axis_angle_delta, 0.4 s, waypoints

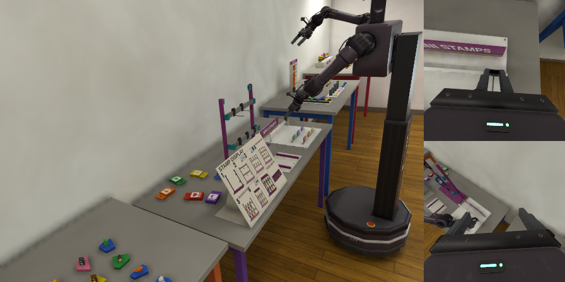R 629 -225 581, 51 55 -66, 75 -66 4, 110. L 589 0 96, 58 7 -81, 12 -99 1, 23. Base. Camera -366 1824 800, 64 -66 -39, -75 -65 -11

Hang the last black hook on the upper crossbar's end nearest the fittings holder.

right position: -0.1 0.1 0.0; rotation: -0.98 -0.19 -0.05 0.1
left position: 0.2 10.3 12.3; rotation: -0.39 0.03 -0.92 20.1; gripper: 0.0
base: 0.0 0.0 0.0
